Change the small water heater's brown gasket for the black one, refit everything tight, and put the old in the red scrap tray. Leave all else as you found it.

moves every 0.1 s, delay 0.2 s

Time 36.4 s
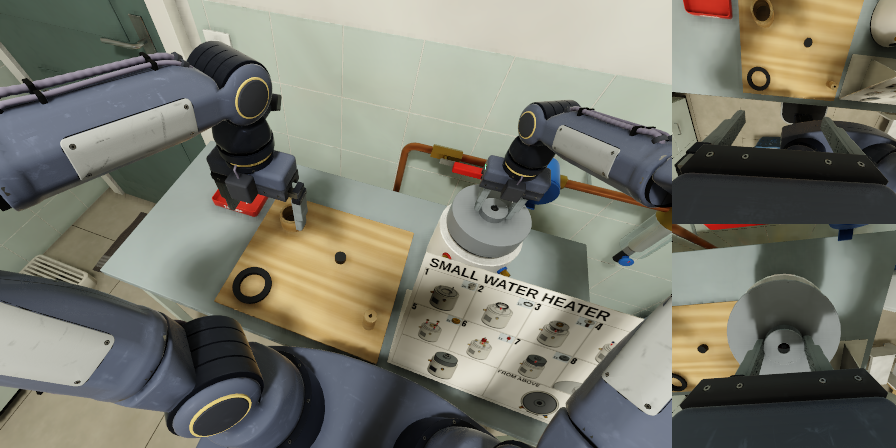C556 R584644359500600500594500465055e591556286 L471611331500600500594500466110e420539273 E520556

R501458499
R506462498
R515471496
R530483493
R543493491
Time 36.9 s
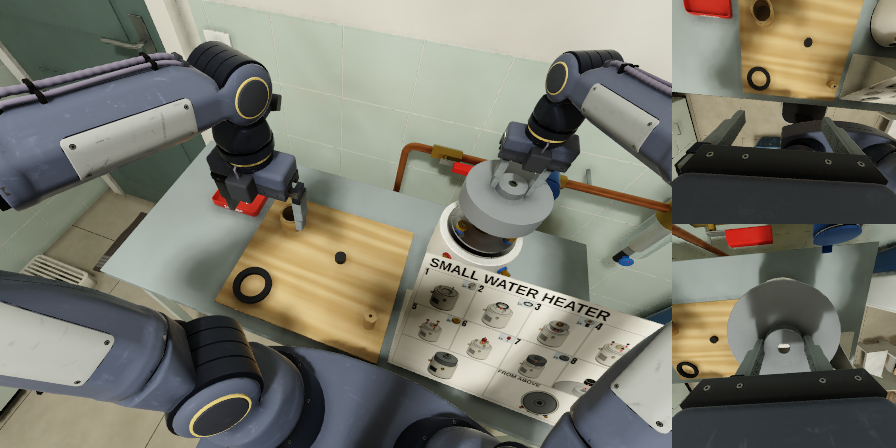C556 R586625358500600500594500466055e590552282 L471612331500600500594500466110e421539273 E520556

R548502490e518507493
R549508491
R548514491
R547520491
R543526491
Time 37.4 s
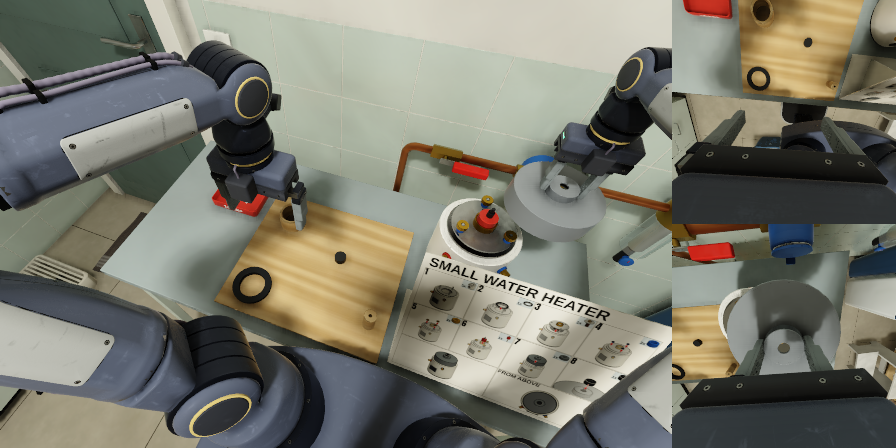C556 R610625354500600499594500466055e597554278 L471611331500600500594500466110e420539273 E520556

R539531492
R531539494
R522544496
R513547497
R505549498
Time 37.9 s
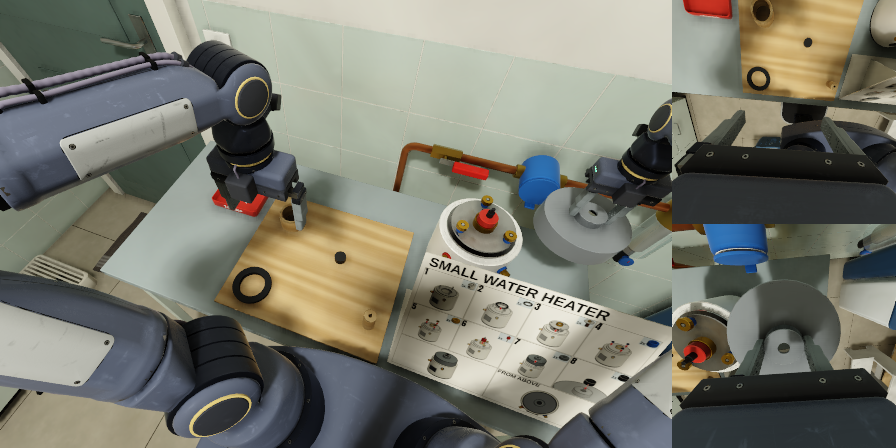C556 R632646350500600499594500466055e607564280 L471611331500600500594500466110e420539273 E520556

R500552498
R500552499e511525510
R499550499
R499548499
R499541499
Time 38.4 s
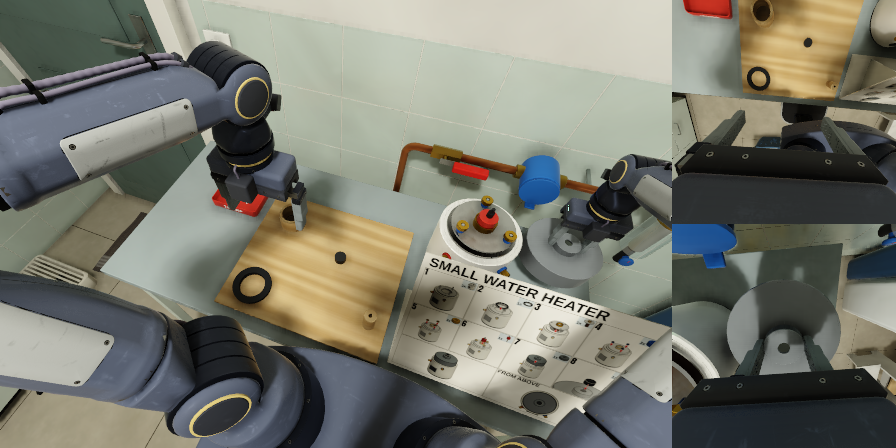C556 R633672350500600499594500465055e611574284 L471612331500600500594500466110e420539273 E520556

R500533499
R500521499
R499512499
hold
R499500499
